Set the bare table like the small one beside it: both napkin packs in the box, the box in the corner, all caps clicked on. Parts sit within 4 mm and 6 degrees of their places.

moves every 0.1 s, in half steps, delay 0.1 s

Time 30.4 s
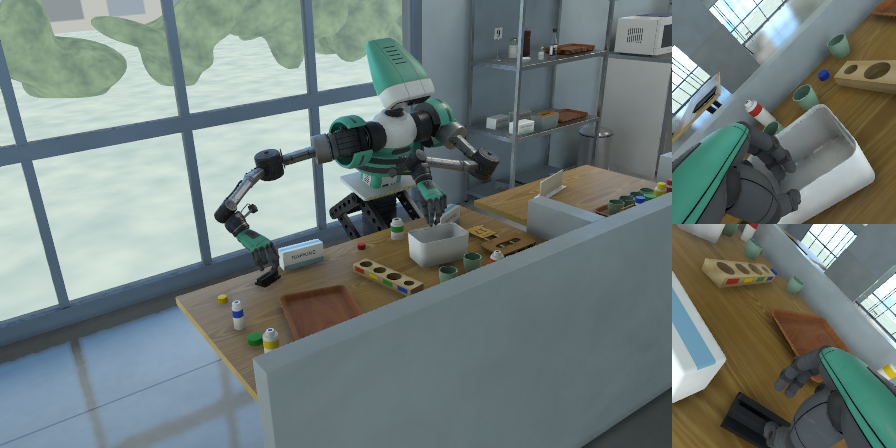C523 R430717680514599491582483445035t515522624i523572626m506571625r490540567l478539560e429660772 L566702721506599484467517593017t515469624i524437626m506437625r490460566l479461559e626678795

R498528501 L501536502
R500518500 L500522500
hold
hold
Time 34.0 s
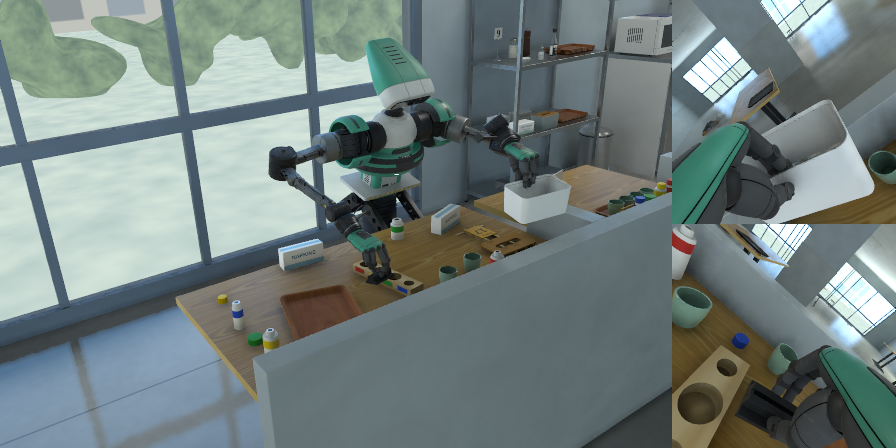C523 R521711650518596478563471428020t515528624i524562626m506563626r490542556l478541551e444651744 L640666707514596474452530583000t512459623i522448626m506445625r490457556l478458551e651663811

R598496466496510498500e567488443 L563554519495494497500e521522547
R597496465495508497500e572490446 L540584512e514532540
R596494463495508497500 L516600505e503540530
R594498465496510498500 L504608502t513471484m499518489e497544522
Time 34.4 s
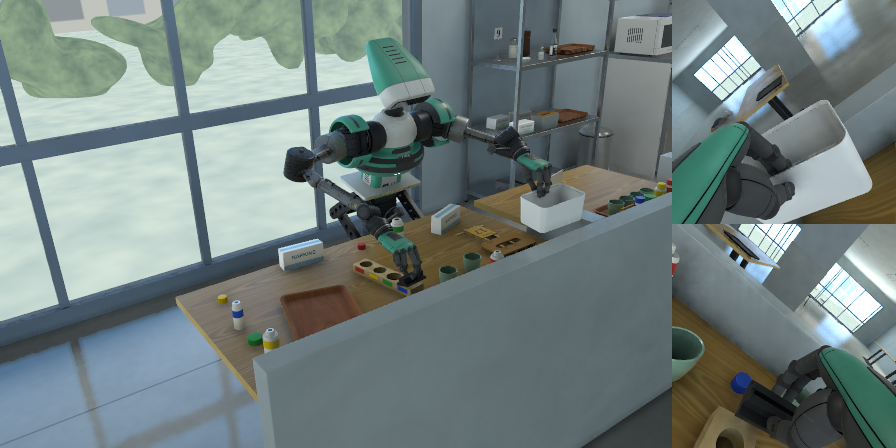C523 R543710643519595474558467425020t515528624i524562626m506563626r490542556l478541551e459649731 L652680710516595472450532580000t513459623i522447626m506445625r490457556l478458551e655668820

R596496463496510498500 L500602500e494540518
R590502465496510498500 L500586500e493534513
R581512470496508498500 L500562503t512471485i497519491m500516490e495524509
R550528479497506500500 L500532503
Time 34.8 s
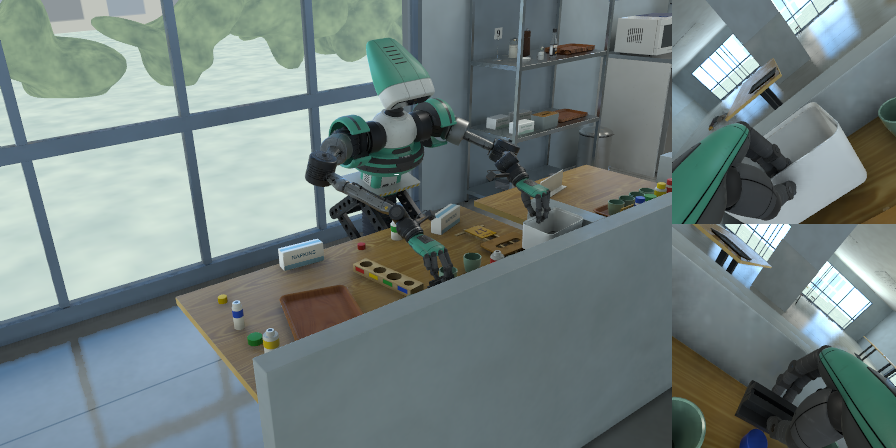C523 R564711635519594471553465423020t515528624i524562626m506563626r490542556l478541551e477651723 L652701710516595472450532580000t515459623i522446626m505447624r490457556l478458551e654677825

R521538488499504498500
R502526493
R499508498
Lt507471485m499515491
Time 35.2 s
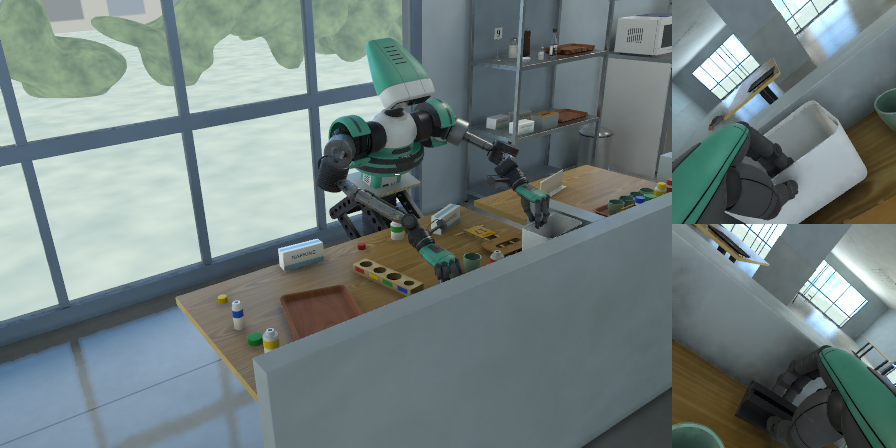C523 R569717633519593470551464422020t515528624i524562626m506563626r490542556l478541551e487655721 L652703710516595472450532580000t517459623i525446626m506447624r490457556l478458551e653678826

hold
hold
hold
R497498500
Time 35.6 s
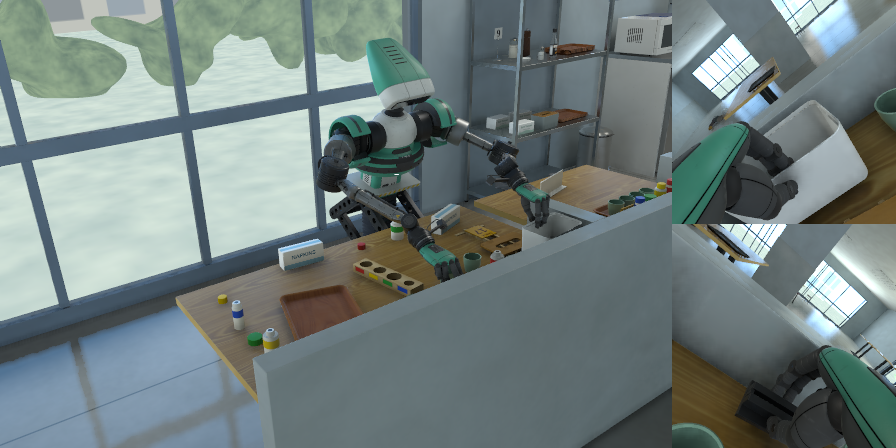C523 R569717633519593470551464422020t515528624i524562626m506563626r490542556l478541551e486655721 L652703710516595472450532580000t517459623i525446626m507447624r490457556l478458551e653678826

hold
hold
hold
L500502500496504498500
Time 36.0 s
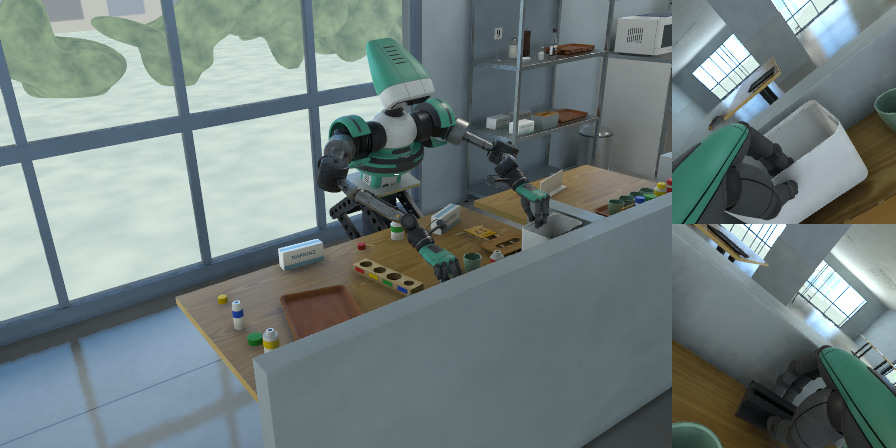C523 R569717633519593470551464422020t515528624i524562626m506563626r490542556l478541551e486655721 L652703710516595472450532580000t517459623i525446626m507447624r490457556l478458551e653678826

L500504500493508498500
L504506499496510501500
L508508497498508504500
L513514495504504505500
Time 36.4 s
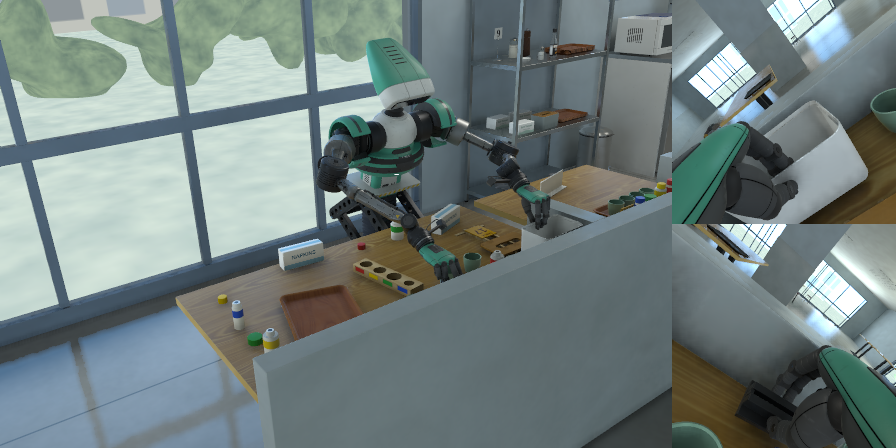C523 R569717633519593470551464422020t515528624i524562626m506563626r490542556l478541551e486655721 L652704709514594469454534582000t517459623i525446626m507447624r490457556l478458551e654679828

L515518493511502507500
L511512494511500507500
L505506496509500505500
L503504498509500505500
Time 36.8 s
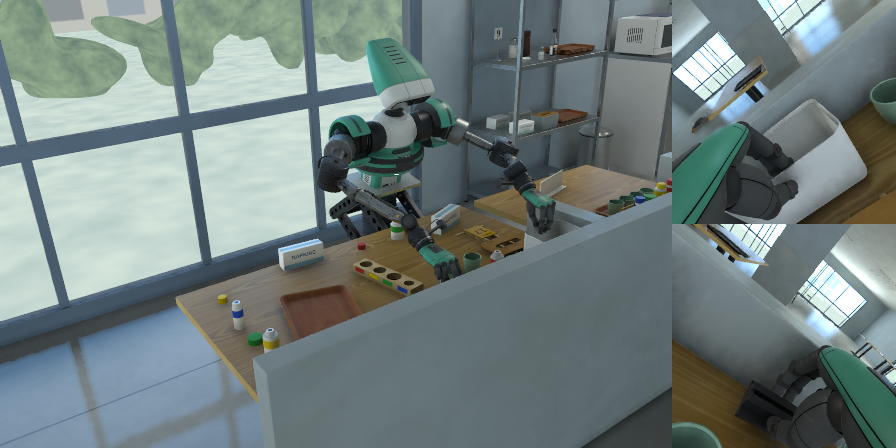C523 R569717633519593470551464422020t515528624i524562626m506563626r490542556l478541551e486655721 L655708708509596475454527585000t517459623i525446626m507447624r490457556l478458551e653678826

L504504499508500507500
L503506500506500505500
R500498500 L502506499508500504500
hold
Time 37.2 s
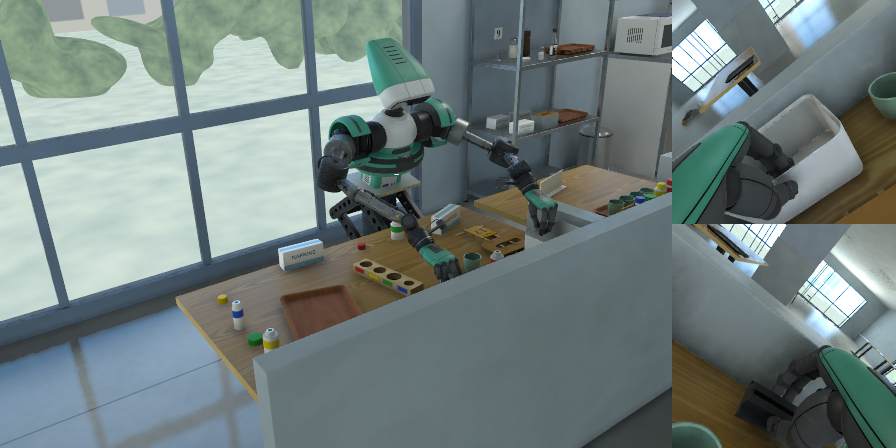C523 R569717633519593470551464422020t515528624i524562626m506563626r490542556l478541551e486655721 L655709708505598481453520586000t517460623i525447626m507447624r490457556l478458551e653677823

hold
hold
R500498500504504502500
R500500497509506505500 Lt506471486
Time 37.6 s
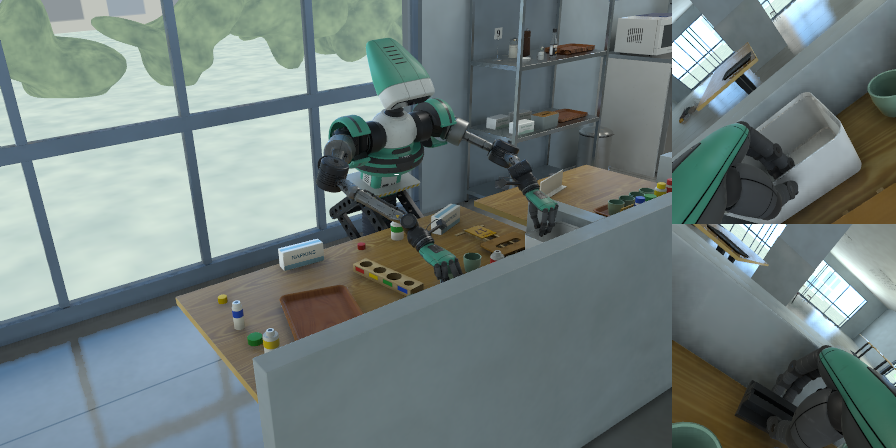C523 R569717633519593470551464421020t515528624i524562626m506563626r490542556l478541551e486655721 L655710708505598482453518586000t517460623i525447626m507447624r490457556l478458551e652677822

R502502496509506505500
R503506495508504504500
R503516495
R504522492501502502500
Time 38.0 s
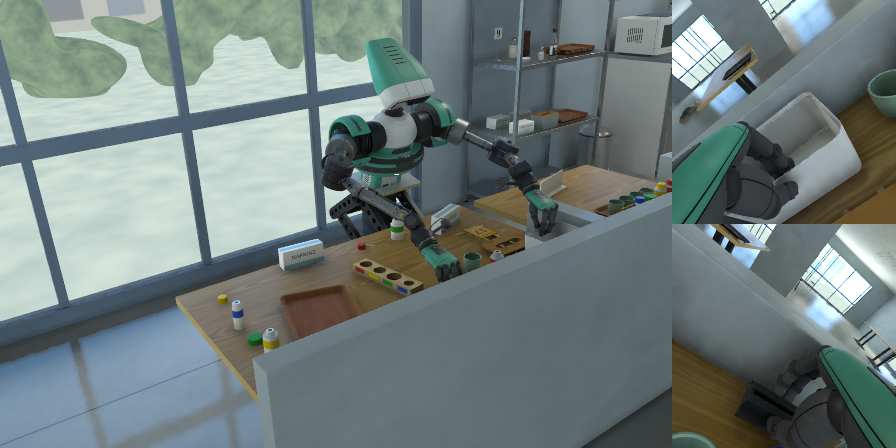C523 R569719632515596475549471417020t515528624i524562626m506563626r490542556l478541551e490654720 L655710708505598482453518586000t516460624i525447626m507448624r490457556l478458551e652677822

R502522493
R503514498500500500500t500510497i499494498m500494497r500501500 L500500500t505477490i496515494m498510494
R502508499t500504499i500498499m500498499 Lt502492497i499505498m499504498
Rt500499500i500501500m500501500r500499500 Lt500501500i499499500m501500500
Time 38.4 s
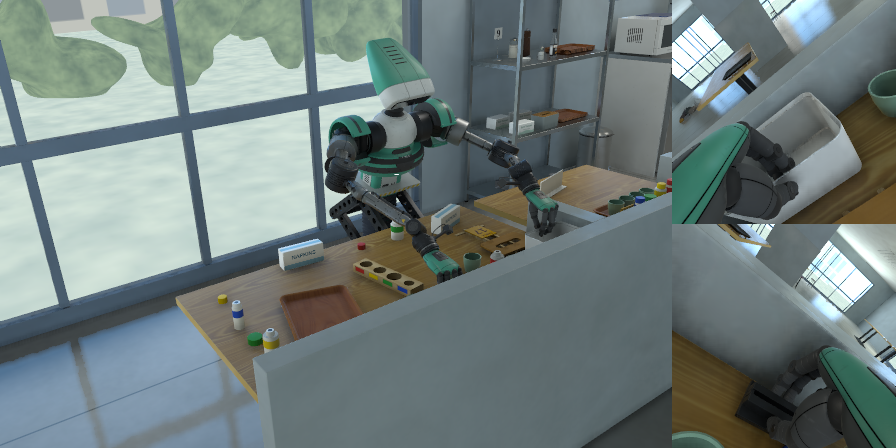C523 R570723631514596476548472417020t514527624i524562625m506563625r490542556l478541551e494656720 L655710708505598482453518586000t517460624i526447626m506448624r490457556l478458551e652677822

Ri500502500m500502500r500499500 Lt500501500m502499500
Rt500499500i500502500m500502500 Lt500501500i499498500m501498500
Rt500498500i500503500m500502500 Lt500502500i500498500m500498500
Rt500496500i500504500m500504500 Lt500505500i500493500m500494500r500501501l500501501
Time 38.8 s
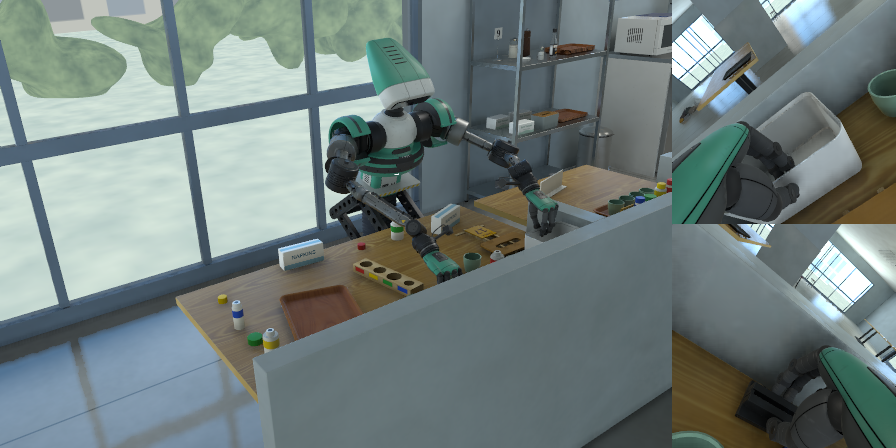C523 R570723631514596476548472417023t514526624i524564625m506565626r490542556l478541551e494656720 L655710708505598482453518586003t516463624i525445626m507445624r490457556l478458551e652677822

Rt500495500i500503500m500504500 Lt499508500i499491499m500492500r500501502l500500503
R500498500m500505500 Lt499505500i499494499r500502506l500501504
Rt501500500 Lm499497501r500501504l501503504
R500492500t500502500 L500494500l501502505
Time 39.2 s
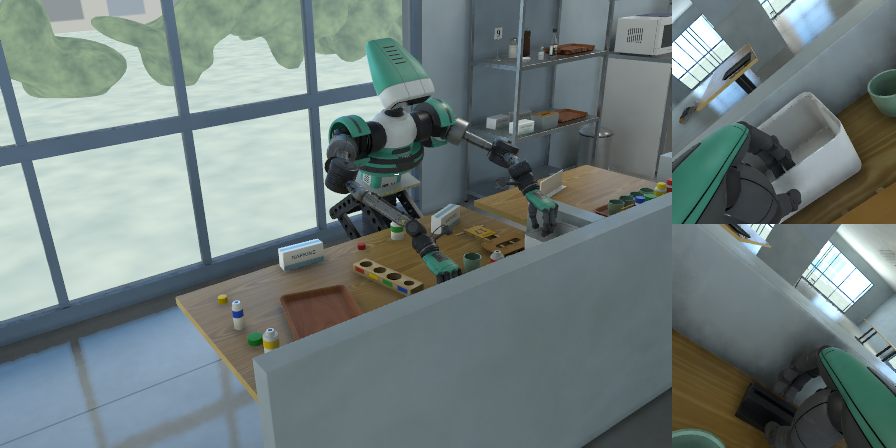C523 R570723631514596476548472417030t514522624i524568625m506566625r490542556l478541551e494657720 L655710708505598482453518586017t516469624i524437625m507438624r490459560l478459554e652677822

R502470499t500502500m499505501e497478500 L500472500r500502503
R502442499 L500446503501502502500t500503500i500497500m500497500r500502503
R500412500 L493438508501508502500t500508500i500492500m500491500r500501503l500500502
R501396502m500505501 L485450514502516499500t500514500i500487500m500486500r500500502
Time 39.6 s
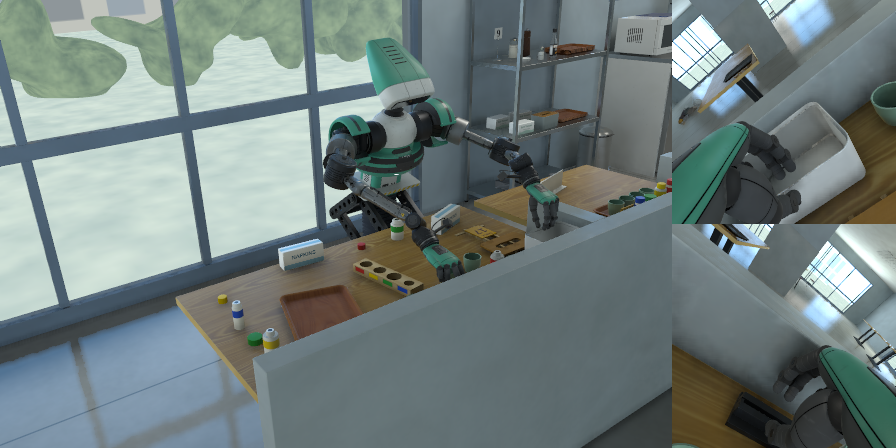C523 R570715631514596475548472417029t515524624i524568625m505568626r490542556l478541551e492653720 L655702708504598483454517587020t515471624i524435625m506436625r490461563l479461559e653675822

R501392504 L478472520502526499500t500517500i500484500m500483500
R503400513504498502500t500498500i500504500m501503500r500499502l500499502e485456504 L473492527502534499500i500488500r500499501e518492529
R500430533506498505500t500492500i500510500m501507499r500499506l501498505 L469502529502538499500i500493500r500499501
R502468554511498507500t500487500i499514500m501511499l500499504 L469502529503538500500
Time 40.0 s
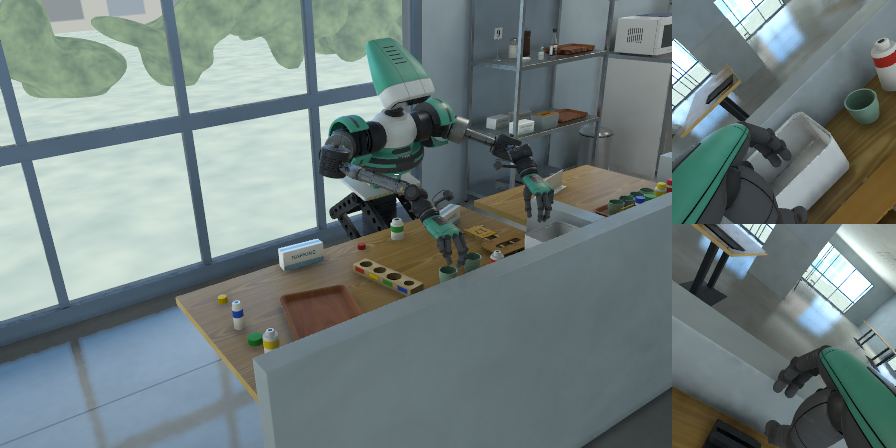C523 R570694633514596477549473417034t514523624i524570625m506573626r490541558l478541552e488644720 L650698713502599483473517595055t515488624i524418625m506418625r490460565l478461560e656672826

R503512569512498509500t501484500i499517500m500515499 L469502529503538500500
R503546576513496510500t501487500r500500502l500500502 L467502529503538500500
R503564579516496510500r500500502 L467504529503538500500
R504566573516498510500t500497500r500500502e491506502 L468504527502538499500
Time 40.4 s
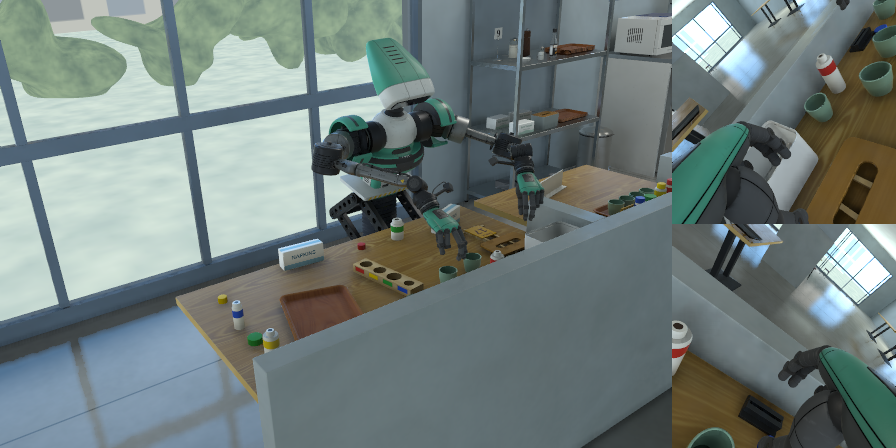C523 R571698649507599486552484416067t515506624i523588626m506588625r490540563l478540556e483642722 L642698719498599485502515599057t515489624i524417625m506417625r490460566l478461560e658672832

R502562552511498507500r500500502l501500502e502504499 L469504529502538499500
R502550529505498503500r500500502e502510499 L468502530503538500500
R500528513 L469502529503536500500
Rr500500501l500500501 L468504527502536499500
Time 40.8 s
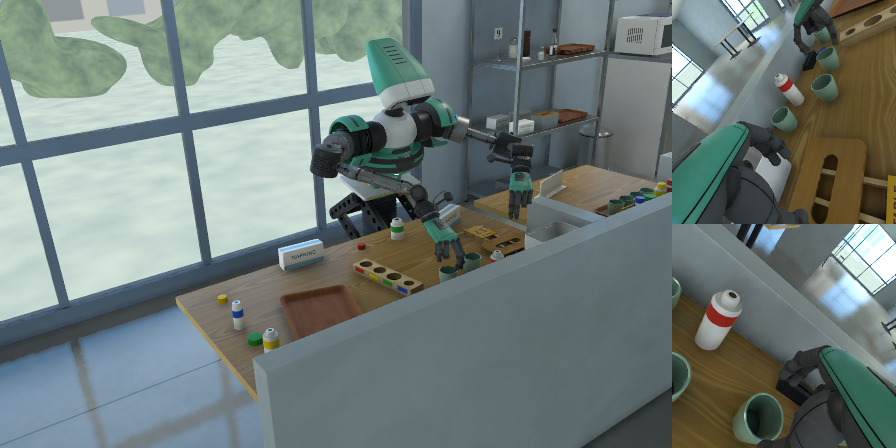C523 R571711659503600492554492416070t515504624i523589626m506589625r490540565l479540558e482644722 L636699726495599488530513595057t515489624i524417625m506417625r490460566l478461560e659672835

R500498500 L467502529503538498500
L468504530503538498500
L467504529503538500500
L467504529503538500500
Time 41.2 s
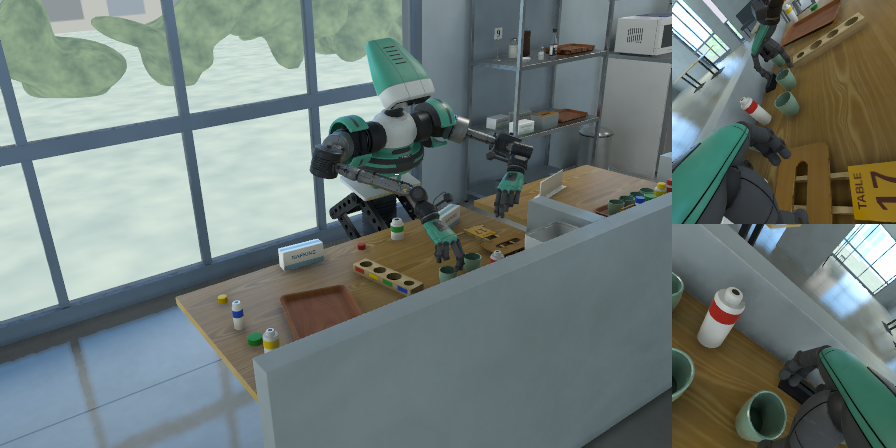C523 R571711659503600492554492416070t515504624i523589626m506589625r490540566l478539559e482644722 L628700732494599491555511583057t515489624i524417625m506417625r490460566l478461560e659673836

L467502529502538499500e499498496
L469502529502538499500
L469502529502538499500
L467506529502536499500
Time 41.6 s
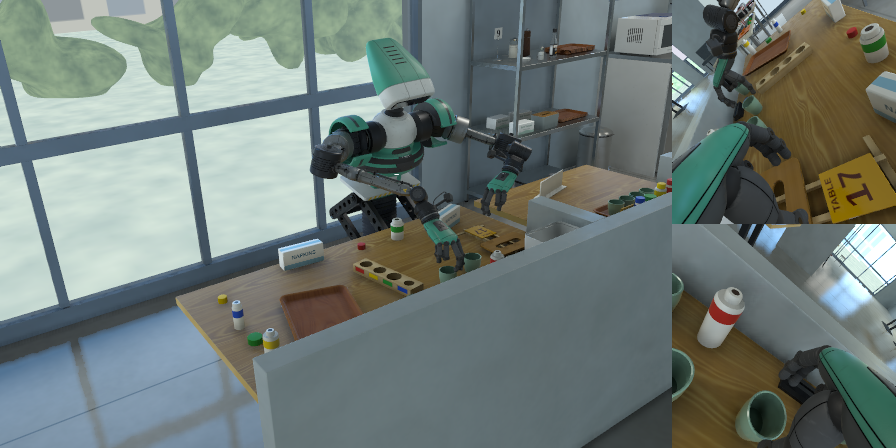C523 R571711659503600492554492416070t515504624i523589626m506589625r490540566l478540559e482644722 L621701739493600494577510563057t515489624i524417625m506417625r490460566l478461560e659673835

L467504529500536497500
L467504529500538497500
L467502529500538497500
L467502529502538496500
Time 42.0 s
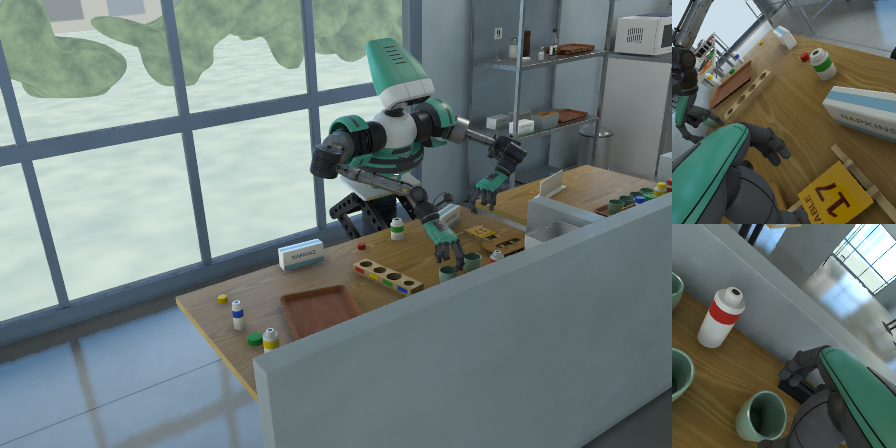C523 R571711659503600492554492416070t515504624i523589626m506589625r490540566l478540559e482644722 L614702745493600496592508539057t515489624i524417625m506417625r490460566l478461560e657675833

L467504529502538496500
L467504529502538499500
L468504530502536499500
L468502530500536497500e496498485
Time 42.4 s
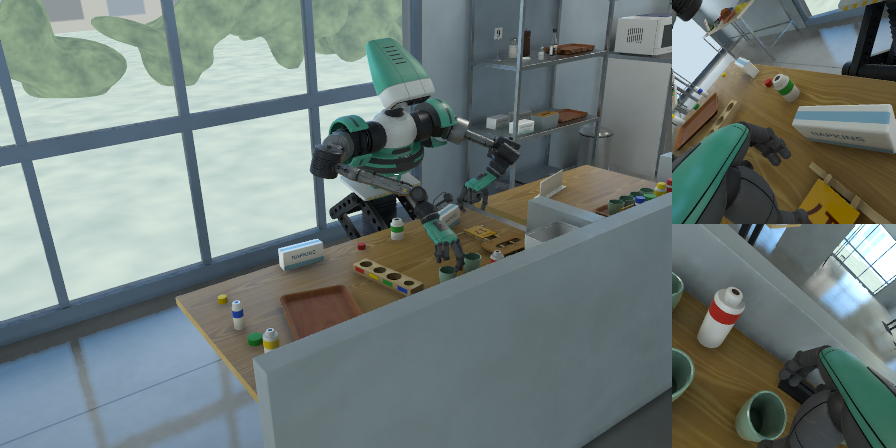C523 R571711659503600492554492416070t515504624i523589626m506589625r490540566l478540559e482644722 L607703751495600498599505512057t515489624i524417625m506417625r490460566l478461560e656676829

L467502529500538497500e495496484
L467504529499538498500
L467504529499538498500
L466504531500538497500
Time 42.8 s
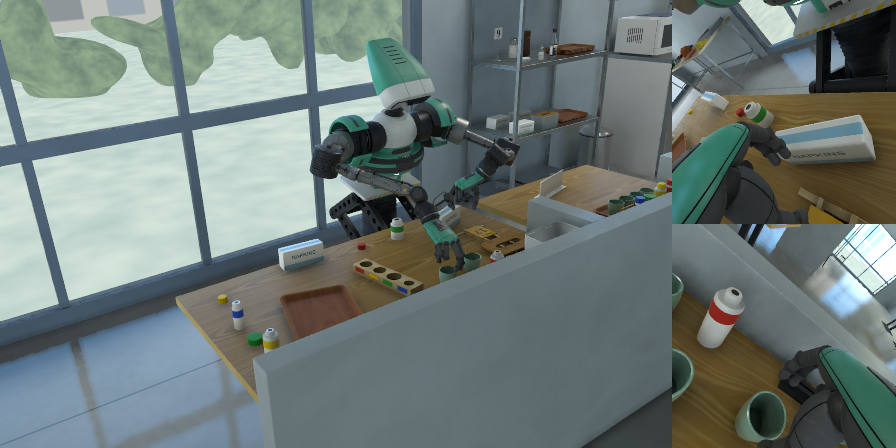C523 R571711659503600492554492416070t515504624i523589626m506589625r490540566l478540559e482644722 L600704758496600498599503483057t515489624i524417625m506417625r490460566l478461560e655676826

L467502529500536497500
L467502529500536497500
L468504530500538497500
L468504530500536497500
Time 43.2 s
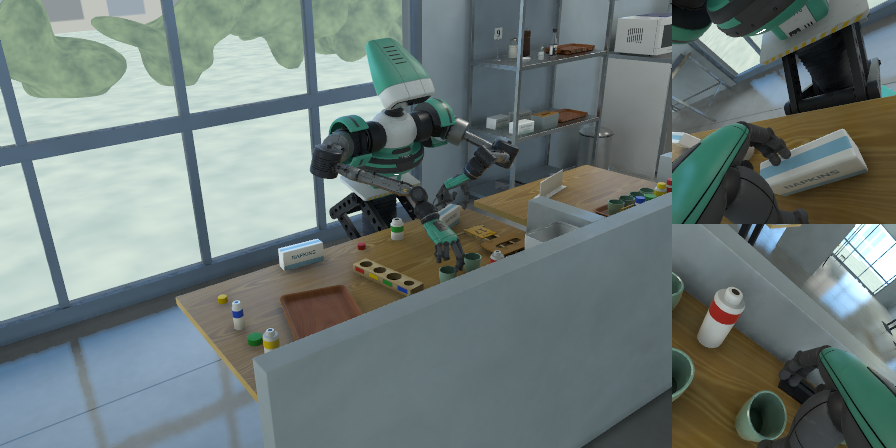C523 R571711659503600492554492416070t515504624i523589626m506589625r490540566l478540559e482644722 L592704764498600499590501456057t515489624i524417625m506417625r490460566l478461560e652677822

L473502524500530497500
L480500516499522498500
L489500509500512500500
hold
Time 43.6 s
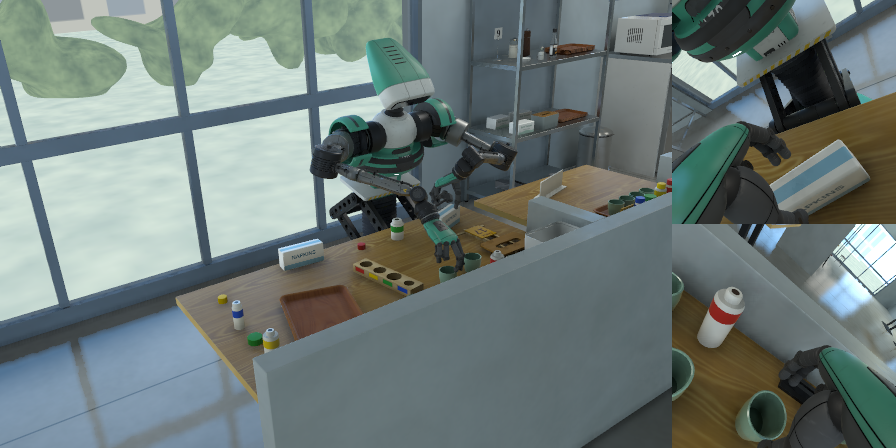C523 R571711659503600492554492416070t515504624i523589626m506589625r490540566l478540559e482644722 L587705769500600499579499439057t515489624i524417625m506417625r490460566l478461560e649677817

hold
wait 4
R501500502
hold
hold
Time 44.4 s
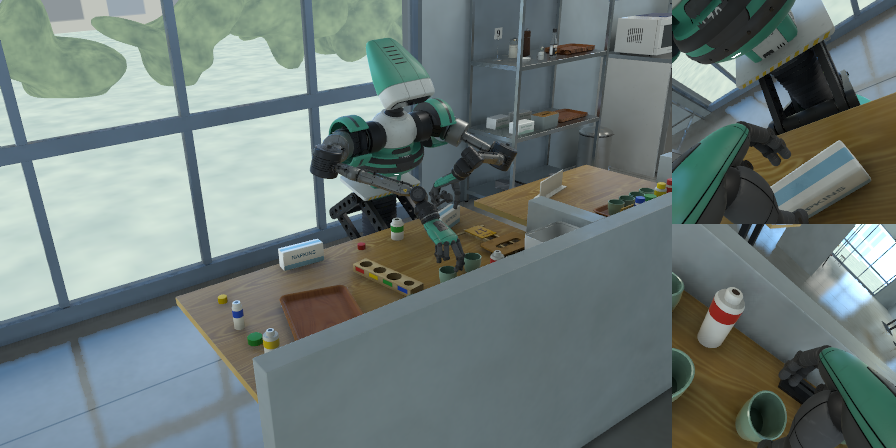C523 R571711659503600492554492416070t515504624i523589626m506589625r490540566l478540559e482644722 L587705769500600499579500438057t515489624i524417625m506417625r490460566l478461560e649678817

R500498500
R500502500 L501502502
R500516500503500500500 L502514503
R500532500 L502528506499498498500
R500540500 L501532504e503506510
R500534500 L501528502e502504506
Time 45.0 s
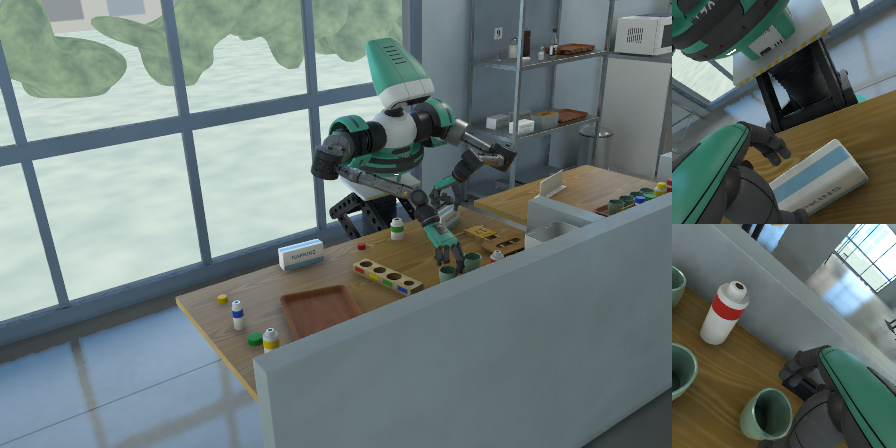C523 R571715659503600494554493416070t515504624i523589626m506589625r490540566l478540559e483646721 L588708770500600499579499439057t515489624i524417625m506417625r490460566l478461560e649679819

R498520501 L500516500
R500506500
hold
Rt500503500i500498500m500497500 Lt500496500i500503500m500503500
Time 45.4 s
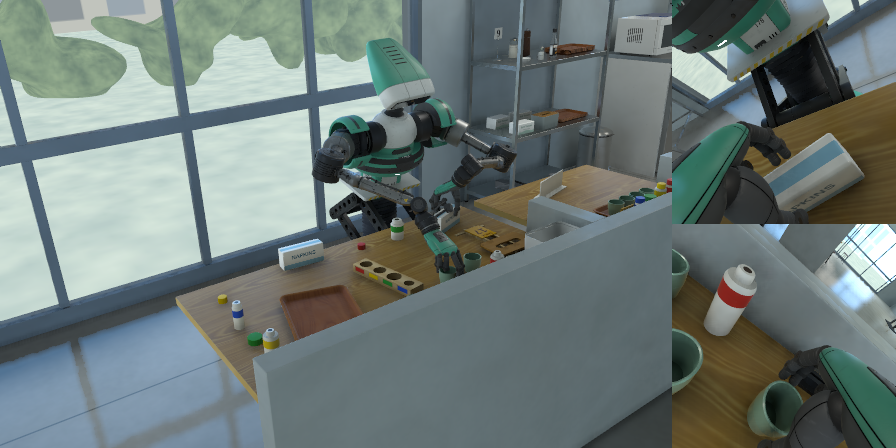C523 R571719659503600494554493416070t515504624i523589626m506589625r490540566l478540559e484648721 L588712770500600499579499439057t515489624i524417625m506417625r490460566l478461560e650680819

Rt500505500i500496500m500495500 Lt500494500i500505500m500505500
Rt500505500i500496500 L500500500i500505500m500505500
Rt500505500i500496500m500495500 Lt500495500i500505500m500505500
Rt500505500i500495500m500495500 Lt500496500i500505500m500505500
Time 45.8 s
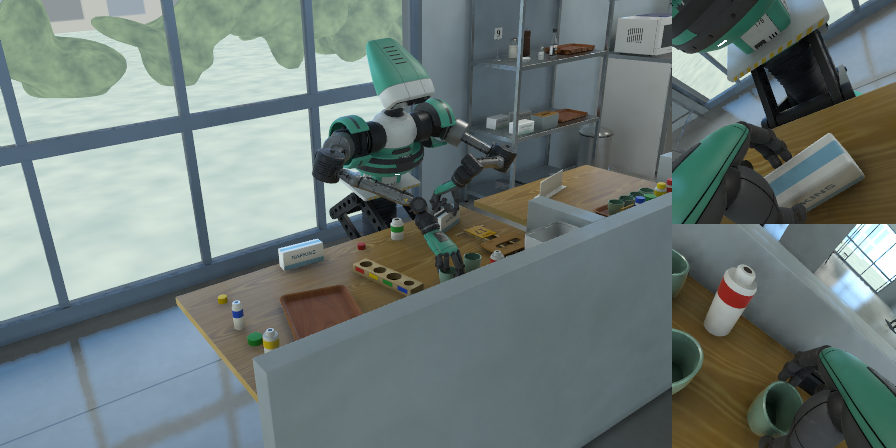C523 R571720659503600494554493416061t515509624i523585626m506584625r490540566l478540559e484648721 L588712770500600499579499439047t515484624i524422625m506422625r490460566l478461560e650680819

Rt500504500m500495500 Lt500496500i500505500m500505500
Rt500504500i500495500m500495500 Lt500497500i500505500m500505500
Rt500504500i500495500m500495500 Lt499500500i500501500m500501500
Rt500504500i500495500m500495500 Lt500494499i499502499m500502499l501500499
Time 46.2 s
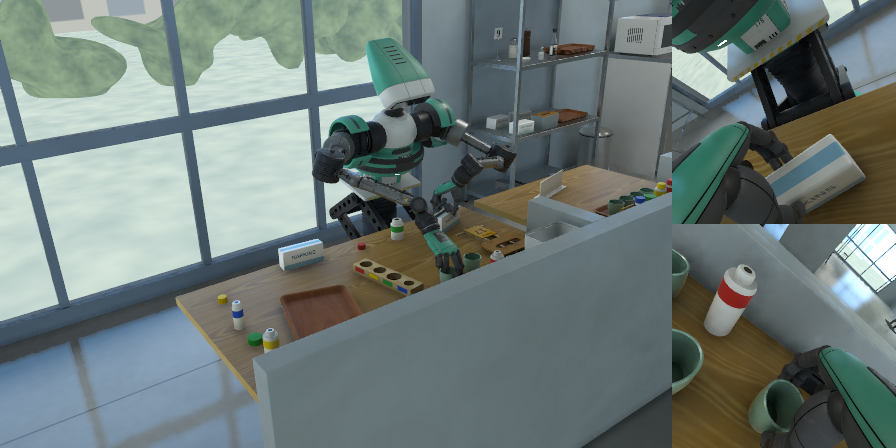C523 R571719659503600494554493416050t515513624i523579626m506578625r490540566l478540559e484648721 L587712770500600499579499439040t515482624i524427626m506427626r490460566l478461560e650680819

Rt500499500i500495500m500501500 Lt501488498i499504499m500504498r500500497l501500497
Rt500502500i500499500m500499500 Lt501485498i499506499m500506498
Rt500508499i500498499m500497499r500500499l501500499 Lr500500497l501500497
Rt501515498i500495499m500494499r500500497l501500497 Li500508499m500508499r500500497l501500497
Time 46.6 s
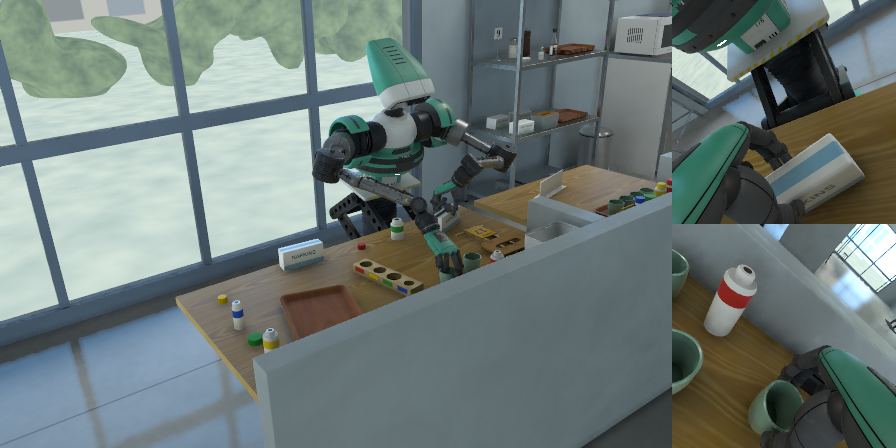C523 R571719659503600494554493416049t515513624i523576626m506577625r490540566l478540559e484648721 L588712770500600499579499439038t515480624i523426625m507426625r490460563l479461557e650680819

Rt501516498i500493499m500493499 Lm499508498
R500494500i499492499m500492498r500500497 L501494502t501487497r500500497l500500498
R498472501r500500497l500500498 L500472500r500500497l500500498
R492448499m500492498l500500498 L502448499500498500500
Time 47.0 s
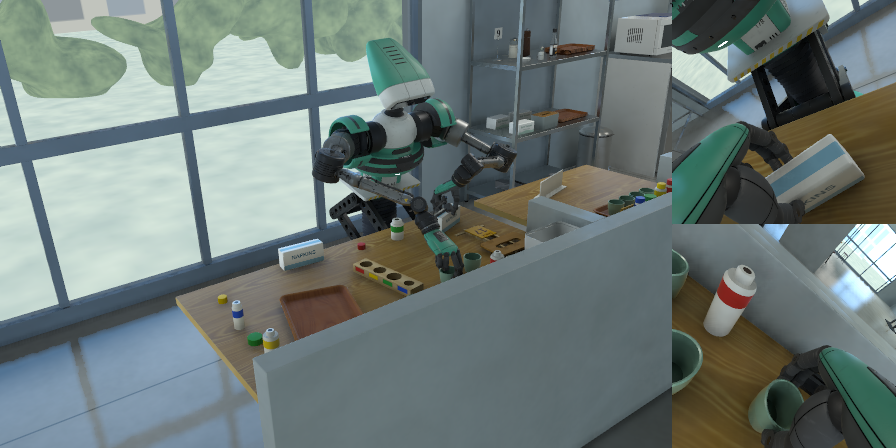C523 R571719659503600494554493416046t515515624i524576625m506576625r490540563l479540556e484648721 L588711770500600499579499439038t515480624i524427625m506427625r491460560l479461554e650680819

R470444491t501515498r500500497l500501498 L508442491501490502500r499499498l500499498
R442456482500502500500 L518452484501480502500
R421476473500504500500r500501497l500501498e448490518 L527470473500472503500
R406492467500504500500e443498522 L534484469500466503500r500499499l500499499
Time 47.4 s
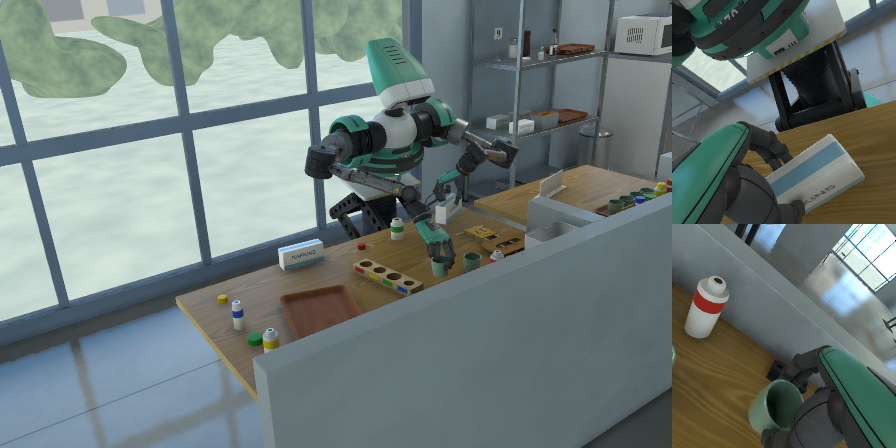C523 R562708656503600493553493415046t515515624i524576625m506576625r490540560l479541554e477645723 L590700767499600499585500448038t515480624i524427625m506427625r490460557l479460552e651676818

R399498465500504500500e444504523 L535488467501464504500
R399500465500504500500r500501498l500501498e447506526 L537490466499462506500
R399498465500504500500 L536488465498462504500r500498499l500499499
R400500466500504500500 L535490467500462503500
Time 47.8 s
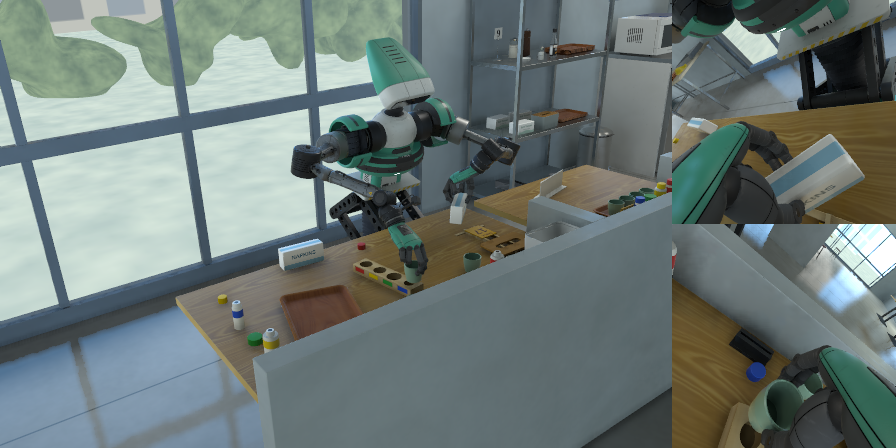C523 R540708648503600493550493414046t515515624i524576625m506576625r490541557l478541552e465645728 L598698759496600498596503473038t515480624i524427625m506427625r490459557l478459551e653674822

R400502466500506500500r499501499 L535490467500464503500
R399500465 L537488466500464503500
R399498465500504500500 L535488467499462506500
R400498466500506500500 L534488466498462504500
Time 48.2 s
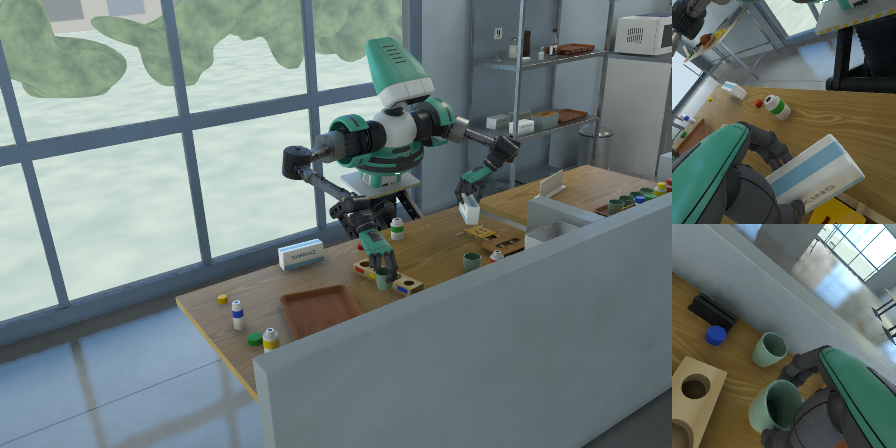C523 R518708640503600493548493412046t515515624i524576625m506576625r490542556l478542551e457647732 L606696752494600497600506501038t515480624i524427625m506427625r490457556l478458551e655673825

R400498466 L535490467500464503500
R399498465500504500500 L535488467500464503500
R402500465500504500500 L535488467498462504500
R410502469498504501500 L535490467497462502500e513490513
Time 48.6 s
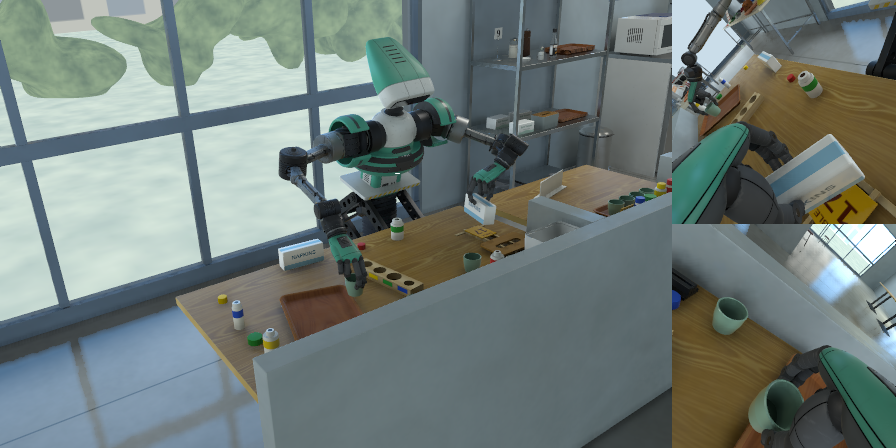C523 R496708633503600494544493411046t515515624i523576625m506576625r489542556l478542551e454649735 L614693744492600495595509529038t515480624i524427625m506427625r490457556l478458551e656672828

R437514478e506500495 L535490467497462502500
R465524487501502502500 L535488467498464504500
R485512494 L537486466498464504500
L535490467498462501500
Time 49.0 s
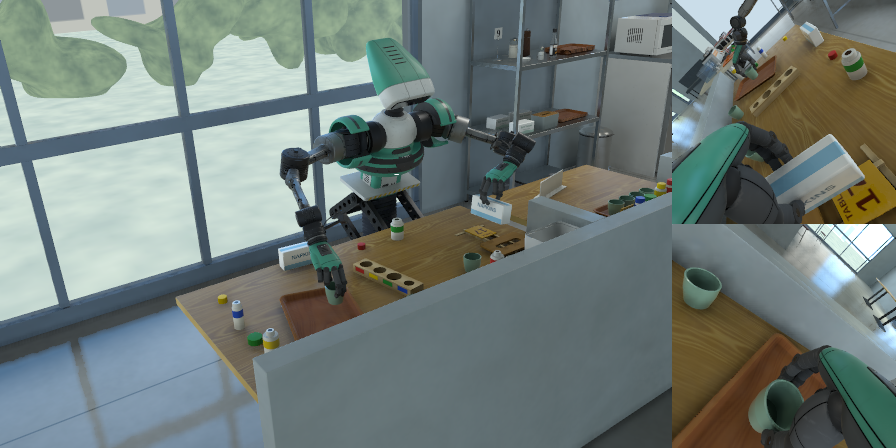C523 R484712628502600494543493410046t515515624i523576625m506576625r489542556l478542551e455649734 L622691737491599492583512554038t515480624i524427625m506427625r490457556l478458551e658670830

L534488469497462502500
R500498500 L534488469497462502500
L535490467497462502500
L534490466496464501500
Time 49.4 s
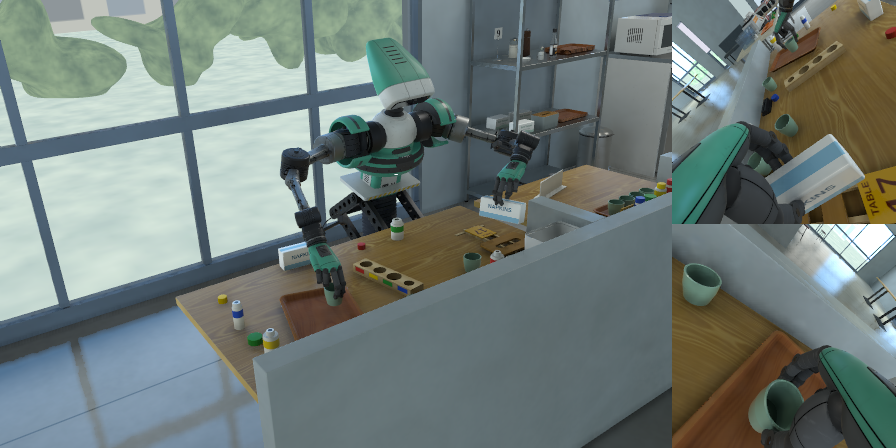C523 R484712629502600494543493410046t515515624i523576625m506576625r489542556l478542551e455650734 L629689729492599488564515576038t515480624i524427625m506427625r490457556l478458551e659669831

L533490467497464500500
L534488469497462500500
L534488469496462501500
L534488466496464501500
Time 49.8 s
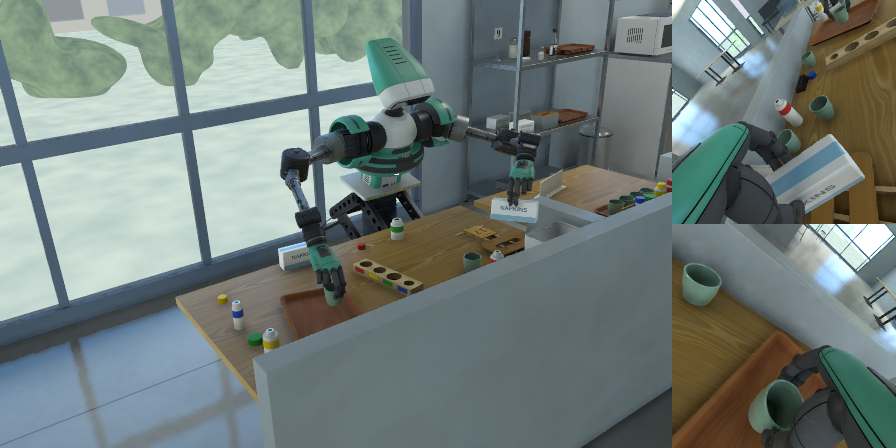C523 R484712628502600494543493410046t515515624i523576625m506576625r489542556l478542551e455650734 L637687722495599484540517590038t515480624i524427625m506427625r490457556l478458551e659668830

L534488466496464501500
L533488467496462501500
L534488469497462500500
L534488469497462500500t500486497m500506498
